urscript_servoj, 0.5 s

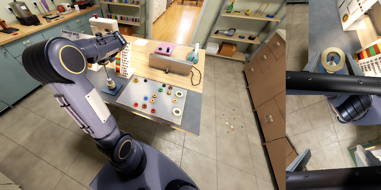R joints -32 -30 -3 103 -21 115 22, 178 -279 350, 0 0 -100, 0 100 0, 110. L joints 5 5 -19 93 -64 65 -93, 370 585 269, -2 71 -71, 100 2 0, 57. Torso joints 504. Camera 33 44 652, 51 36 -78, 57 -82 0
servoj([-0.5668, -0.5228, -0.0520, 1.8049, -0.3635, 2.0148, 0.3919]) # right
rq_move(0) # right
servoj([0.0924, 0.0948, -0.3353, 1.6172, -1.1235, 1.1395, -1.6176]) # left
rq_move(123) # left
set_torso([0.504])

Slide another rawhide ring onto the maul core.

servoj([0.1052, 0.1016, -0.3436, 1.6107, -1.1201, 1.1214, -1.6251]) # left
rq_move(146) # left
